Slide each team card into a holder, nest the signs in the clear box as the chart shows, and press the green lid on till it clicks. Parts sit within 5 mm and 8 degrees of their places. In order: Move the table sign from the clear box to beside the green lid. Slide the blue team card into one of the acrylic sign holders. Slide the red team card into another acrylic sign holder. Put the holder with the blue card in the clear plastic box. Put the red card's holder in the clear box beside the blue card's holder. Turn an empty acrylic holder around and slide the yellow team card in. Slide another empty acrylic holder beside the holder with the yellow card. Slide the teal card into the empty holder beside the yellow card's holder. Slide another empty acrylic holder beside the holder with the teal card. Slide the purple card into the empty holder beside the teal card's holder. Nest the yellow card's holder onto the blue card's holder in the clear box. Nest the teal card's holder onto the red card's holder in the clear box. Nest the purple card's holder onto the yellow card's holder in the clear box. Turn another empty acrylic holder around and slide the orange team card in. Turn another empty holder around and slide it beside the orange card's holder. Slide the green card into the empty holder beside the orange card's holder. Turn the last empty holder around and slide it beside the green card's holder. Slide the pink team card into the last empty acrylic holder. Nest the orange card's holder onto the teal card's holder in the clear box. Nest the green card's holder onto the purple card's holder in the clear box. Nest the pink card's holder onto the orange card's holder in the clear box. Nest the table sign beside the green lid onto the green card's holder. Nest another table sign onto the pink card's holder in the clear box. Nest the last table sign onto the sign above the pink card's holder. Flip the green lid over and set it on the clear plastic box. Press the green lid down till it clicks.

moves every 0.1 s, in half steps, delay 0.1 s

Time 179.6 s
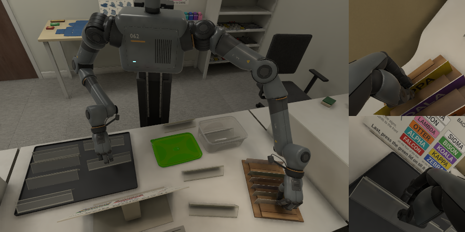C542 R435692380500600500532500405015t517530624i525561624m506562624r487540565e386629480 L623690333500600500508500600000t517462624i524449625m506449624r487450622e597584418

R499502456500506500500r500500497 L500450500
R501502459500500500500 L498448499
R500502475500472500500 L498450499
R500502492500444500500 L498456499
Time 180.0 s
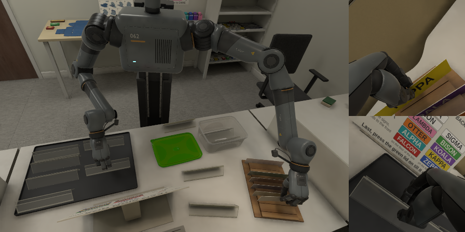C542 R436692372500600500538500407015t518529624i525561624m506561624r487540562e384630471 L624679333500600500508500600000t517462624i524449625m506449624r487451621e600574420

R500502500500430500500 L498474499m500501500r500503499
R499502502500424500500 L498490499
R498504501500424500500t497507499i500495499m500499500r500501499
R498504501500426500500
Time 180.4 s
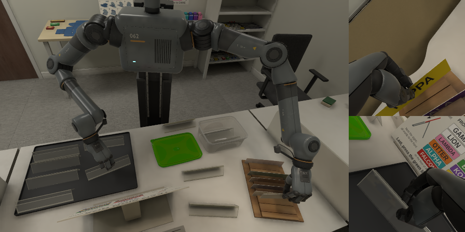C542 R436692372499600500580500440015t520529624i525562625m506559624r487541561e366613452 L623675333500600500508500600000t517462624i524449625m506449625r487452621e600571421

R498504501500428500500
R495506503502426501500e496460420
R497506503502424499500
R499506502501422498500t496506498
